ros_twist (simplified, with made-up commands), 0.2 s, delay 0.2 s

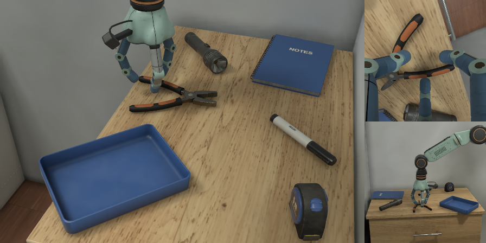R 356 547 46, 0 1 -100, -13 99 1, 47, tips 0 -32 146, 27 16 147, -28 16 146. Camera 259 -186 516, 17 77 -62, 98 -20 2

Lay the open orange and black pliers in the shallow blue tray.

twist: {linear: {x: 0.035, y: 0.009, z: 0.007}, angular: {x: 0.00, y: 0.00, z: -0.65}}
gripper: {position: 0.046}
thumb: {thumb_x: 0.000, thumb_y: 0.000, thumb_z: 0.000}
index: {index_x: 0.000, index_y: 0.000, index_z: 0.000}
middle: {middle_x: 0.000, middle_y: 0.000, middle_z: 0.000}
